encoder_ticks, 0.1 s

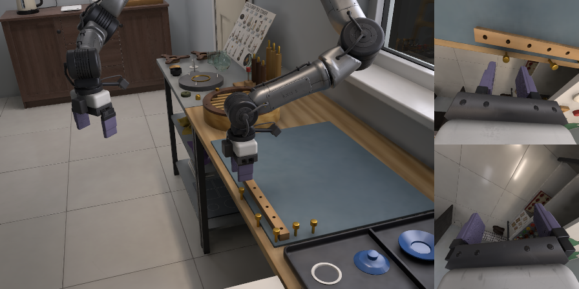R joints 45 14 -59 71 44 -89 45, 558 -85 198, 0 0 -100, 0 100 0, 94. L joints 25 43 -62 92 45 -71 5, 406 272 90, 0 0 -100, 64 77 0, 40. Torso joints 549. Base. Camera 1213 772 669, -72 -51 -46, -56 83 -4
2561,2209,1377,2860,2550,1033,2561,94,2336,2538,1340,3095,2558,1237,2106,40,549,0,0,2048

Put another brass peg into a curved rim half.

2561,2209,1377,2860,2550,1033,2561,94,2329,2514,1336,3046,2548,1265,2095,41,549,0,0,2048
